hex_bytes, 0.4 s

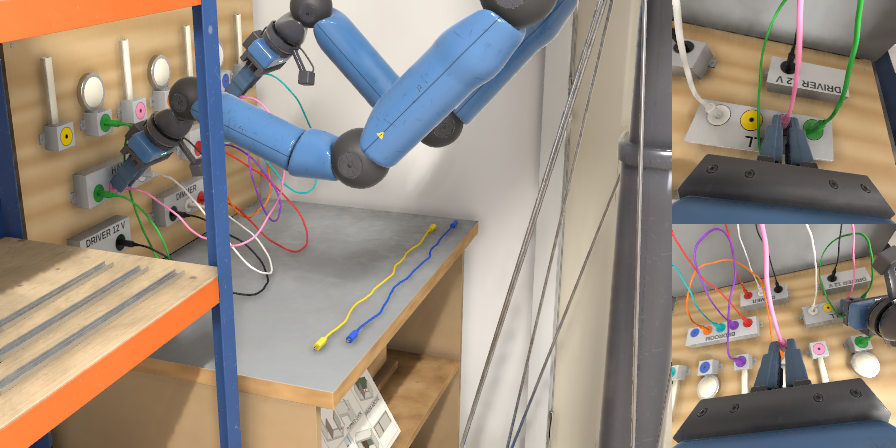R -193 325 1762, -65 71 27, -39 0 -92, 11. L -396 468 1650, -64 72 27, -39 -1 -92, 11. Base. Camera 690, -1 32 95, 100 2 0

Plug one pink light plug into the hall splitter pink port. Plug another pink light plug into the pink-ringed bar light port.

800800800800800800FFD8577F07AC7F6822810BE880B8017FE
